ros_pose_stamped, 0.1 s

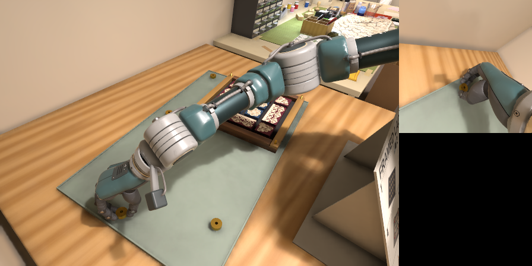R 645 173 36, 3 2 -100, 92 39 4, 16, tips 16 30 125, 24 61 125, 6 62 126, -10 40 59, -21 39 54. Base. Camera 407 396 522, 23 -71 -66, -94 -34 3
pose: {position: {x: 0.6454, y: 0.1728, z: 0.0360}, orientation: {x: 0.551, y: 0.834, z: 0.018, w: 0.008}}
gripper: {position: 0.0165}
thumb: {thumb_x: 0.0158, thumb_y: 0.0302, thumb_z: 0.1247}
index: {index_x: 0.0241, index_y: 0.0609, index_z: 0.1251}
middle: {middle_x: 0.0060, middle_y: 0.0624, middle_z: 0.1259}
ring: {ring_x: -0.0096, ring_y: 0.0401, ring_z: 0.0591}
little: {little_x: -0.0212, little_y: 0.0395, little_z: 0.0537}
base: {forward: 0.0000, left: 0.0000, turn_left: 0.000}

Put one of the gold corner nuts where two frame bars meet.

pose: {position: {x: 0.6453, y: 0.1593, z: 0.0694}, orientation: {x: 0.529, y: 0.848, z: 0.018, w: 0.007}}
gripper: {position: 0.0015}
thumb: {thumb_x: 0.0158, thumb_y: 0.0422, thumb_z: 0.1217}
index: {index_x: 0.0231, index_y: 0.0569, index_z: 0.1241}
middle: {middle_x: 0.0055, middle_y: 0.0545, middle_z: 0.1231}
ring: {ring_x: -0.0096, ring_y: 0.0412, ring_z: 0.0567}
little: {little_x: -0.0211, little_y: 0.0405, little_z: 0.0523}
